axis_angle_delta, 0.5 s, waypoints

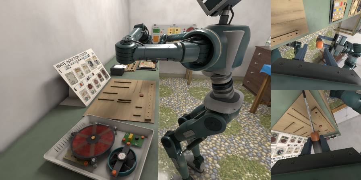R 437 -7 974, -11 71 -70, -99 -15 -1, 28. L 421 82 1050, 11 -62 -77, 14 -76 63, 56. Base. Camera -173 859 1275, 61 -64 -47, -73 -68 -1

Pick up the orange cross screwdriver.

right position: 0.0 0.0 0.0; rotation: -0.88 -0.04 0.47 0.1; gripper: 1.6
left position: 0.5 -1.3 0.5; rotation: -0.66 -0.29 -0.70 2.9
base: 0.0 0.0 0.0
